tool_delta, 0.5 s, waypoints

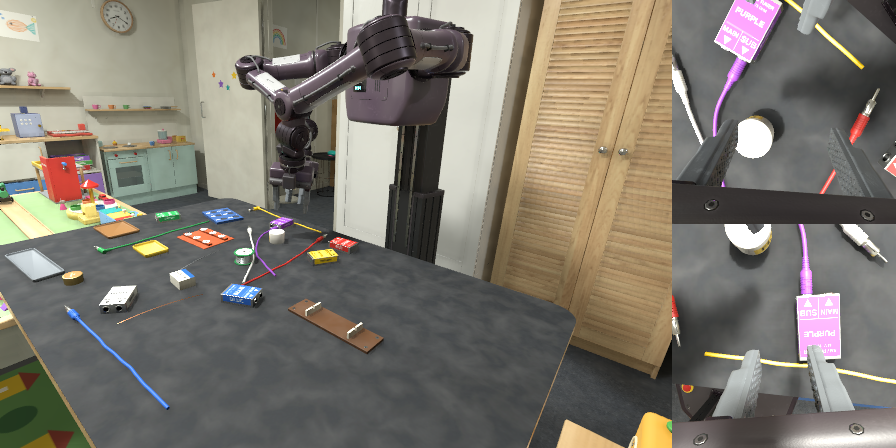R -117 309 1090, -12 97 -21, -87 0 49, 35. L -116 302 987, -6 97 23, 99 8 -9, 70. Base. Camera 402, 1 33 94, 100 -3 0

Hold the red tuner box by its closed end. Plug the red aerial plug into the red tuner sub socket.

R534414508500473493500 L460626484528515422499 B500500500
